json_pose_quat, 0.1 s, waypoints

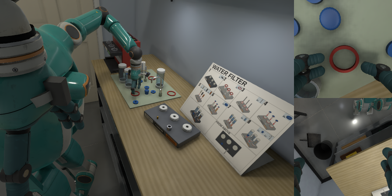R 260 -319 350, 0 0 -100, 0 100 0, 126, tips 0 -75 146, 12 74 147, -12 74 147. L 320 400 31, 0 -1 -100, -16 -99 1, 56, tips 0 37 134, 12 -36 136, -12 -36 136. Base. Camera 398 -478 571, -1 83 -56, 100 4 5
{"right": {"position": [0.260, -0.319, 0.350], "rotation": [0.001, 0.001, 1.000, 0.000], "gripper": 0.126, "thumb": [0.000, -0.075, 0.146], "index": [0.012, 0.074, 0.147], "middle": [-0.012, 0.074, 0.147]}, "left": {"position": [0.320, 0.400, 0.031], "rotation": [0.003, 0.997, -0.082, 0.003], "gripper": 0.056, "thumb": [0.000, 0.037, 0.134], "index": [0.012, -0.036, 0.136], "middle": [-0.012, -0.036, 0.136]}, "base": [0.000, 0.000, 0.000]}

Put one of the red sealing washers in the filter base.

{"right": {"rotation": [0.001, 0.001, 1.000, 0.002]}, "left": {"position": [0.320, 0.399, 0.026], "gripper": 0.057, "thumb": [0.000, 0.038, 0.136], "index": [0.012, -0.037, 0.138], "middle": [-0.012, -0.037, 0.138]}}
